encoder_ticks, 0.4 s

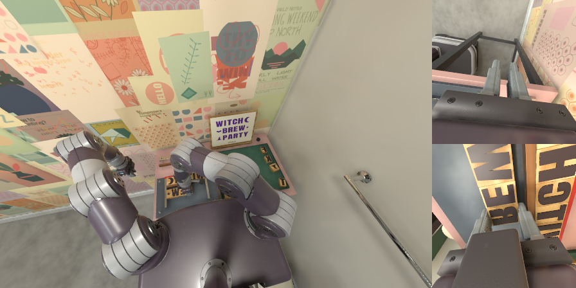R joints -47 53 37 77 -1 12 -42, 320 89 33, 0 0 -100, 100 0 0, 49. L joints 28 64 10 78 0 27 -119, 469 407 84, 0 0 -100, 100 0 0, 17. Torso joints 880. Base. Head -12 54. Camera 15 -12 896, 57 -12 -81, -20 -98 0
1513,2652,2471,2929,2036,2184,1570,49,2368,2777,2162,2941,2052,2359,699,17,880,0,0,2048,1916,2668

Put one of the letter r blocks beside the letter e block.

1511,2651,2471,2930,2037,2184,1571,59,2368,2778,2162,2940,2052,2360,699,17,880,0,0,2048,1916,2667
